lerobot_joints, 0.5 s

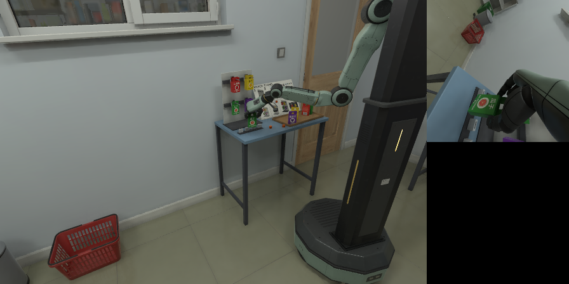R joints -60 7 94 -20 -54 -27, 445 467 139, 60 -13 -79, 20 98 0, 33, tips 20 20 149, 20 92 150, 8 52 78, -13 50 70. Torso joints 783. Base. Camera -875 985 622, 89 -16 -43, -21 -98 -8
{"j1.pos": -59.7, "j2.pos": 7.4, "j3.pos": 94.4, "j4.pos": -19.7, "j5.pos": -54.5, "j6.pos": -27.4, "grip.pos": 28, "thumb_x.pos": 19.8, "thumb_y.pos": 20.5, "thumb_z.pos": 148.7, "index_x.pos": 19.6, "index_y.pos": 92.3, "index_z.pos": 149.8, "middle_x.pos": 8.3, "middle_y.pos": 52.4, "middle_z.pos": 78.3, "ring_x.pos": -13.3, "ring_y.pos": 49.6, "ring_z.pos": 70.1, "t1.pos": 783.1, "forward.pos": 0.0, "left.pos": 0.0, "turn_left.pos": 0.0}

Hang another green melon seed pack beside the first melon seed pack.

{"j1.pos": -45.5, "j2.pos": 14.9, "j3.pos": 90.0, "j4.pos": 13.3, "j5.pos": -55.4, "j6.pos": -69.1, "grip.pos": 16, "thumb_x.pos": 19.7, "thumb_y.pos": 30.6, "thumb_z.pos": 147.6, "index_x.pos": 20.6, "index_y.pos": 82.6, "index_z.pos": 148.9, "middle_x.pos": 8.3, "middle_y.pos": 53.4, "middle_z.pos": 76.3, "ring_x.pos": -13.4, "ring_y.pos": 52.1, "ring_z.pos": 67.0, "t1.pos": 783.1, "forward.pos": 0.0, "left.pos": 0.0, "turn_left.pos": 0.0}
